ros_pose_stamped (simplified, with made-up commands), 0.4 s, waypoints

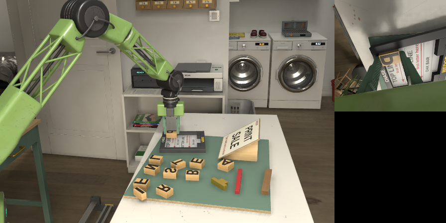R 875 286 31, 0 0 -100, 89 -46 0, 45. Base. Camera 284 -1084 651, 37 87 -33, 92 -40 -3
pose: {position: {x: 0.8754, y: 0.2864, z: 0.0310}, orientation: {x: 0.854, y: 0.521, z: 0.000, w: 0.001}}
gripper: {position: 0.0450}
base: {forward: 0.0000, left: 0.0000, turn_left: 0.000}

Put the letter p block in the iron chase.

pose: {position: {x: 0.8755, y: 0.2868, z: 0.0308}, orientation: {x: 0.852, y: 0.523, z: 0.002, w: -0.001}}
gripper: {position: 0.0550}
base: {forward: 0.0001, left: 0.0002, turn_left: 0.000}
